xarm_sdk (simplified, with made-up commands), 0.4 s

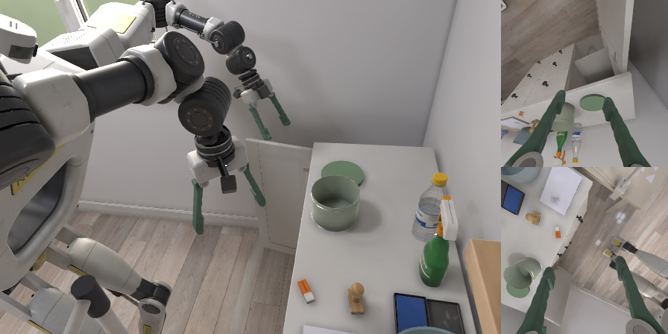R 512 9 1106, 0 0 -100, -77 -64 0, 124. L 505 535 950, 43 -20 -88, 55 83 8, 79. Camera 729 -461 1644, -25 73 -64, 97 23 -11
right.set_servo_cartesian([512.2, 8.9, 1105.8, -179.8, -0.1, -50.4])
right.set_gripper_position(850)
left.set_servo_cartesian([504.5, 535.2, 949.7, 174.9, 28.1, 144.3])
left.set_gripper_position(541)

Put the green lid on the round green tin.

right.set_servo_cartesian([512.4, 8.6, 1105.0, -179.8, -0.1, -67.9])
left.set_servo_cartesian([541.4, 537.2, 888.3, 165.2, 36.8, 127.0])
left.set_gripper_position(448)
